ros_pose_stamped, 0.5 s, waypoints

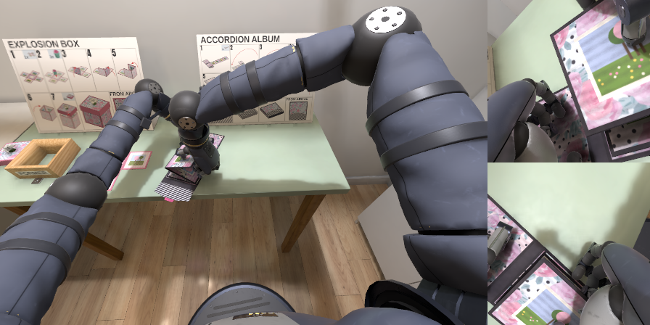R 501 71 46, 30 59 -75, -18 -74 -65, 35, tips 15 10 112, 17 76 107, 6 44 74, -10 41 65, -22 39 59. L 611 67 -2, 0 0 -100, 26 96 0, 28, tips 16 -17 107, 16 -77 108, 6 -44 74, -10 -40 67, -22 -39 60. Head -10 50. Camera 125 -13 469, 64 -11 -76, -17 -99 0
right_pose: {position: {x: 0.5010, y: 0.0713, z: 0.0456}, orientation: {x: -0.925, y: 0.137, z: -0.113, w: 0.337}}
right_gripper: {position: 0.0347}
right_thumb: {thumb_x: 0.0149, thumb_y: 0.0103, thumb_z: 0.1122}
right_index: {index_x: 0.0167, index_y: 0.0761, index_z: 0.1073}
right_middle: {middle_x: 0.0063, middle_y: 0.0438, middle_z: 0.0739}
right_ring: {ring_x: -0.0099, ring_y: 0.0410, ring_z: 0.0651}
right_little: {little_x: -0.0216, little_y: 0.0393, little_z: 0.0593}
left_pose: {position: {x: 0.6115, y: 0.0668, z: -0.0024}, orientation: {x: 0.132, y: 0.991, z: -0.002, w: 0.003}}
left_gripper: {position: 0.0278}
left_thumb: {thumb_x: 0.0158, thumb_y: -0.0173, thumb_z: 0.1068}
left_index: {index_x: 0.0160, index_y: -0.0765, index_z: 0.1077}
left_middle: {middle_x: 0.0062, middle_y: -0.0435, middle_z: 0.0742}
left_ring: {ring_x: -0.0098, ring_y: -0.0401, ring_z: 0.0666}
left_little: {little_x: -0.0216, little_y: -0.0393, little_z: 0.0600}
head: {pan: -0.169, tilt: 0.870}

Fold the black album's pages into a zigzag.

right_pose: {position: {x: 0.5009, y: 0.0675, z: 0.0283}, orientation: {x: -0.969, y: 0.038, z: -0.149, w: 0.193}}
right_gripper: {position: 0.0328}
right_thumb: {thumb_x: 0.0137, thumb_y: 0.0121, thumb_z: 0.1121}
right_index: {index_x: 0.0167, index_y: 0.0762, index_z: 0.1072}
right_middle: {middle_x: 0.0063, middle_y: 0.0437, middle_z: 0.0739}
right_ring: {ring_x: -0.0099, ring_y: 0.0400, ring_z: 0.0659}
right_little: {little_x: -0.0209, little_y: 0.0389, little_z: 0.0594}
left_pose: {position: {x: 0.6116, y: 0.0677, z: -0.0096}, orientation: {x: 0.132, y: 0.991, z: 0.005, w: 0.001}}
left_gripper: {position: 0.0304}
left_thumb: {thumb_x: 0.0159, thumb_y: -0.0173, thumb_z: 0.1067}
left_index: {index_x: 0.0150, index_y: -0.0813, index_z: 0.1107}
left_middle: {middle_x: 0.0062, middle_y: -0.0435, middle_z: 0.0735}
left_little: {little_x: -0.0214, little_y: -0.0393, little_z: 0.0601}
